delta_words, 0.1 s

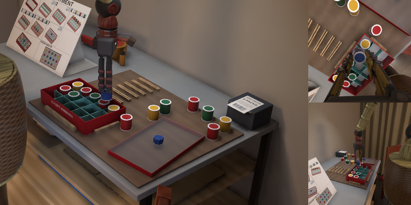R -111 779 1518, 1 100 -1, -12 -1 -99, 39. Base. Camera 913, 3 49 87, 100 -7 0

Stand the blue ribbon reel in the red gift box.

R left 50 down 2 away 10 ccw 2 close 9 B500500500
